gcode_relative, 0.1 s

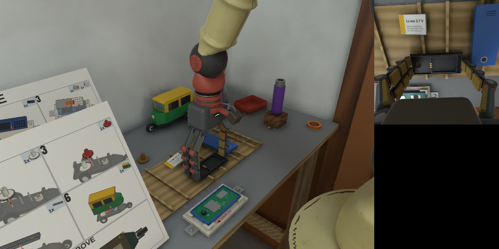R 433 67 27, 0 1 -100, 18 -98 -1, 107. Camera -45 452 492, 72 -49 -49, -58 -82 -3

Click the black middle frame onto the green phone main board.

G91 G1 X0.2 Y0.9 Z7.3 A0.0 B0.0 C0.0 S99.3
